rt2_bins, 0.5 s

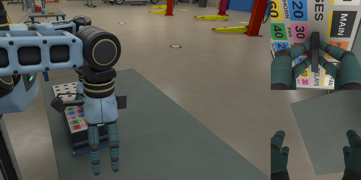R 332 -397 273, 0 0 -100, 0 100 0, 112, tips 19 -66 131, 19 66 131, -19 66 131, -19 -66 131. L 301 80 87, -2 -1 -100, 98 21 -2, 6, tips 18 10 129, 19 -12 131, -19 -13 130, -19 10 130. Base. Camera 313 -769 599, 21 86 -46, 97 -23 2

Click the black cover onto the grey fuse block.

0 128 128 128 128 128 128 0 128 128 128 128 128 128 128 128 128 128 128 128 129 128 117 128 129 128 255 128 128 128 128 128 128 128 128 128 128 128 128 128 128 128
